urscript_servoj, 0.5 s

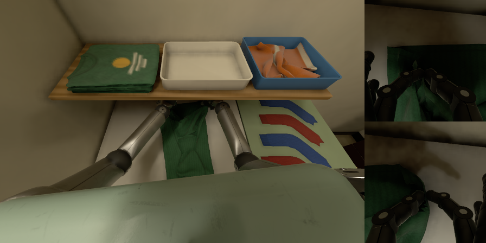R joints 17 7 -7 81 -7 -67 100, 675 -246 802, 50 -5 -86, 5 -100 8, 0, tips 0 -9 146, 23 85 142, 0 8 148, -23 81 144. L joints 28 1 -42 74 10 -74 119, 667 22 825, 51 6 -86, -4 -100 -8, 0, tips 0 7 146, 23 -78 145, 0 -9 148, -23 -77 145. Torso joints 800. Base. Head -6 59. Camera 123 -9 1511, 51 -6 -86, -11 -99 0
servoj([0.2889, 0.1294, -0.1270, 1.4219, -0.1187, -1.1706, 1.7519]) # right
rq_move(255) # right
set_thumb([0.000, -0.009, 0.146]) # right
set_index([0.023, 0.085, 0.142]) # right
set_middle([0.000, 0.008, 0.148]) # right
set_ring([-0.023, 0.081, 0.144]) # right
servoj([0.4960, 0.0240, -0.7378, 1.2967, 0.1749, -1.2839, 2.0692]) # left
rq_move(255) # left
set_thumb([0.000, 0.007, 0.146]) # left
set_index([0.023, -0.078, 0.145]) # left
set_middle([0.000, -0.009, 0.148]) # left
set_ring([-0.023, -0.077, 0.145]) # left
set_torso([0.800])
set_base([0.000, 0.000, 0.0000])
set_head([-0.1098, 1.0255])

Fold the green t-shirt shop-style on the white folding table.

servoj([0.2935, 0.1284, -0.1263, 1.4190, -0.1194, -1.1724, 1.7510]) # right
set_thumb([0.000, 0.025, 0.122]) # right
set_index([0.023, 0.085, 0.143]) # right
set_middle([0.000, -0.040, 0.107]) # right
servoj([0.5007, 0.0210, -0.6765, 1.2751, 0.1384, -1.2531, 2.0413]) # left
set_thumb([0.000, -0.028, 0.122]) # left
set_index([0.023, -0.077, 0.145]) # left
set_middle([0.000, 0.040, 0.108]) # left
